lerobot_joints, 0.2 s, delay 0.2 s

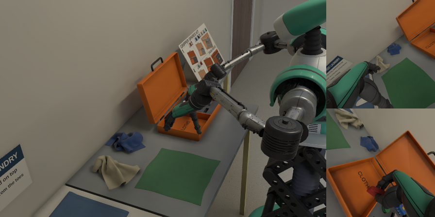R joints 76 48 -90 107 40 -56 49, 529 -116 901, 8 -10 -99, 92 38 4, 9, tips 15 34 124, 24 58 125, 7 58 125, -10 43 56, -22 41 51. L joints 36 96 -27 134 72 -63 47, 412 301 1062, 0 0 -100, -100 2 0, 96, tips 15 12 123, 21 -106 124, 4 -106 125, -13 -107 122, -28 -104 102. Torso joints 298. Base. Camera -42 1355 1838, 39 -77 -51, -91 -42 -6
{"right_j1.pos": 76.0, "right_j2.pos": 47.8, "right_j3.pos": -89.9, "right_j4.pos": 106.9, "right_j5.pos": 40.3, "right_j6.pos": -56.3, "right_j7.pos": 48.8, "right_grip.pos": 10, "right_thumb_x.pos": 15.4, "right_thumb_y.pos": 33.9, "right_thumb_z.pos": 123.8, "right_index_x.pos": 24.0, "right_index_y.pos": 58.4, "right_index_z.pos": 125.4, "right_middle_x.pos": 6.6, "right_middle_y.pos": 58.1, "right_middle_z.pos": 125.1, "right_ring_x.pos": -10.0, "right_ring_y.pos": 42.8, "right_ring_z.pos": 55.8, "right_little_x.pos": -21.8, "right_little_y.pos": 41.4, "right_little_z.pos": 50.8, "left_j1.pos": 36.5, "left_j2.pos": 96.4, "left_j3.pos": -26.6, "left_j4.pos": 134.4, "left_j5.pos": 72.3, "left_j6.pos": -63.1, "left_j7.pos": 46.6, "left_grip.pos": 100, "left_thumb_x.pos": 15.1, "left_thumb_y.pos": 12.0, "left_thumb_z.pos": 123.1, "left_index_x.pos": 21.1, "left_index_y.pos": -105.7, "left_index_z.pos": 124.2, "left_middle_x.pos": 4.0, "left_middle_y.pos": -106.2, "left_middle_z.pos": 125.3, "left_ring_x.pos": -12.5, "left_ring_y.pos": -106.9, "left_ring_z.pos": 121.6, "left_little_x.pos": -28.1, "left_little_y.pos": -104.4, "left_little_z.pos": 102.2, "t1.pos": 298.5, "forward.pos": 0.0, "left.pos": 0.0, "turn_left.pos": 0.0}

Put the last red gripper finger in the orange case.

{"right_j1.pos": 73.6, "right_j2.pos": 55.1, "right_j3.pos": -89.0, "right_j4.pos": 113.3, "right_j5.pos": 34.1, "right_j6.pos": -64.9, "right_j7.pos": 63.8, "right_grip.pos": 0, "right_thumb_x.pos": 17.0, "right_thumb_y.pos": 47.0, "right_thumb_z.pos": 119.8, "right_index_x.pos": 22.7, "right_index_y.pos": 51.8, "right_index_z.pos": 123.2, "right_middle_x.pos": 6.1, "right_middle_y.pos": 51.5, "right_middle_z.pos": 122.2, "right_ring_x.pos": -10.1, "right_ring_y.pos": 43.1, "right_ring_z.pos": 55.6, "right_little_x.pos": -21.0, "right_little_y.pos": 40.6, "right_little_z.pos": 51.4, "left_j1.pos": 36.4, "left_j2.pos": 96.3, "left_j3.pos": -26.7, "left_j4.pos": 134.4, "left_j5.pos": 72.1, "left_j6.pos": -63.0, "left_j7.pos": 46.6, "left_grip.pos": 100, "left_thumb_x.pos": 15.1, "left_thumb_y.pos": 12.0, "left_thumb_z.pos": 123.1, "left_index_x.pos": 21.1, "left_index_y.pos": -105.7, "left_index_z.pos": 124.2, "left_middle_x.pos": 4.0, "left_middle_y.pos": -106.2, "left_middle_z.pos": 125.3, "left_ring_x.pos": -12.5, "left_ring_y.pos": -106.9, "left_ring_z.pos": 121.6, "left_little_x.pos": -28.1, "left_little_y.pos": -104.4, "left_little_z.pos": 102.2, "t1.pos": 299.2, "forward.pos": 0.0, "left.pos": 0.0, "turn_left.pos": 0.0}
